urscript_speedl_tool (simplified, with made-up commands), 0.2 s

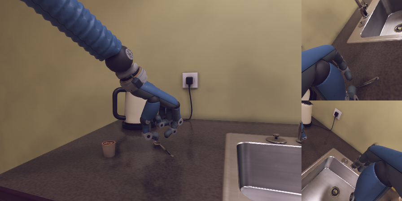R 392 -17 375, 0 100 0, 25 0 97, 154, tips 26 -17 196, 37 167 199, 7 168 200, -22 168 194. L 26 236 695, -6 99 12, -86 2 -52, 8, tips 30 -51 176, 32 -99 178, 11 -70 120, -19 -64 107. Camera 279, -1 14 99, 100 4 0

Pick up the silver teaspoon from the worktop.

right: speedl(in_tool([0.000, 0.000, 0.000, 0.00, 0.00, 0.00]), a=5)
right: rq_move(0)
right: set_thumb([0.000, 0.000, 0.000])
right: set_index([0.000, 0.000, 0.000])
right: set_middle([0.000, 0.000, 0.000])
right: set_ring([0.000, 0.000, 0.000])
left: speedl(in_tool([0.012, -0.007, 0.058, 0.00, 0.00, 0.00]), a=5)
left: rq_move(243)
left: set_thumb([0.000, 0.000, 0.000])
left: set_index([0.000, 0.000, 0.000])
left: set_middle([0.000, 0.000, 0.000])
left: set_ring([0.000, 0.000, 0.000])
